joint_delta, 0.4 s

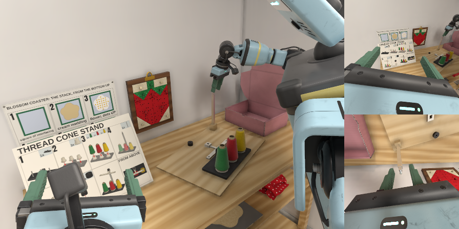R joints 99 76 -67 95 -99 88 -149, 506 -516 257, 27 -5 -96, 24 97 2, 40. L joints 13 51 50 118 118 -67 130, 405 425 418, 72 -69 -7, -68 -68 -27, 110. Torso joints 451. Base. Camera 155 604 633, 45 -80 -40, -89 -46 -8

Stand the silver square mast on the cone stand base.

R494498496485498496467500
